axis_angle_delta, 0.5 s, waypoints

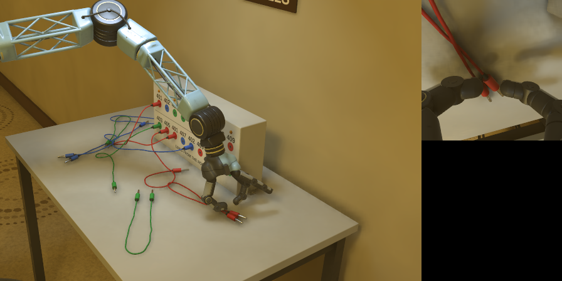R 796 -427 28, 19 -28 -94, 98 -3 21, 21, tips 0 -23 158, 30 124 157, 0 21 160, -30 125 157. Base. Camera 136 -1589 888, 40 81 -43, 90 -43 3

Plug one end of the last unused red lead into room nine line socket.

position: -2.3 -0.4 -2.1; rotation: -0.16 -0.97 -0.19 0.6; gripper: 2.1; thumb: 0.0 0.0 0.0; index: 0.0 0.0 0.0; middle: 0.0 0.0 0.0; ring: 0.0 0.0 0.0
base: 0.0 0.0 0.0
